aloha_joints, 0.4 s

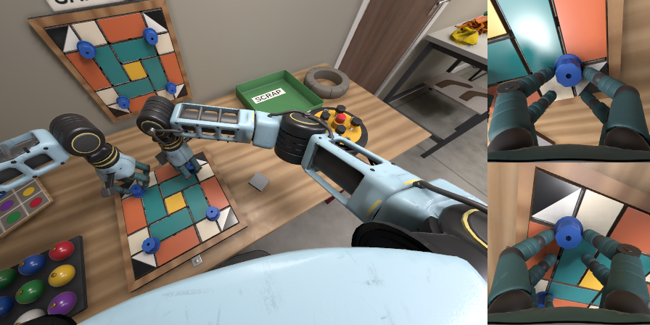R joints 70 -3 -78 74 -113 97 40, 442 92 46, 1 0 -100, -84 -55 0, 35, tips 19 -25 131, 19 26 131, -19 25 131, -19 -25 131. L joints 85 62 -96 115 84 -81 -37, 427 245 45, 0 0 -100, -1 100 0, 35, tips 19 26 131, 19 -25 131, -19 -25 131, -19 25 131. Torso joints 693. Base. Head -14 57. Camera 121 -15 529, 52 -13 -84, -25 -97 0
[1.487, 1.091, -1.678, 2.002, 1.459, -1.421, -0.643, 0.31, 0.019, 0.026, 0.131, 0.019, -0.025, 0.131, -0.019, -0.025, 0.131, -0.019, 0.025, 0.131, 1.223, -0.059, -1.360, 1.289, -1.980, 1.685, 0.704, 0.31, 0.019, -0.025, 0.131, 0.019, 0.026, 0.131, -0.019, 0.025, 0.131, -0.019, -0.025, 0.131, 0.693, 0.000, 0.000, 0.000, -0.248, 1.000]

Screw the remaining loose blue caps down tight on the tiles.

[1.455, 1.164, -1.645, 2.044, 1.447, -1.427, 0.444, 0.31, 0.019, 0.026, 0.131, 0.019, -0.025, 0.131, -0.019, -0.025, 0.131, -0.019, 0.026, 0.131, 1.287, 0.030, -1.448, 1.404, -1.878, 1.629, -0.300, 0.31, 0.019, -0.025, 0.131, 0.019, 0.026, 0.131, -0.019, 0.025, 0.131, -0.019, -0.025, 0.131, 0.693, 0.000, 0.000, 0.000, -0.246, 0.999]
